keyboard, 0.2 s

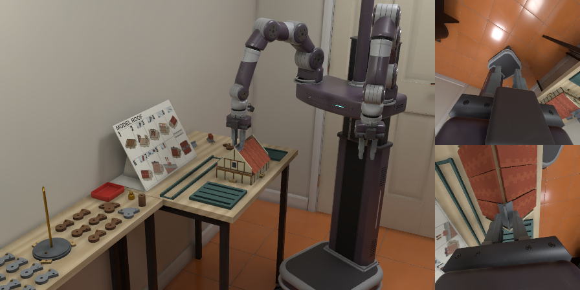R 91 785 1976, 0 100 -1, 89 -1 -45, 24. L 528 689 1625, 1 100 3, -99 1 15, 28. Base. Camera 948, 0 37 93, 100 0 0

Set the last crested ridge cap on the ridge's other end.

R> a1 r4
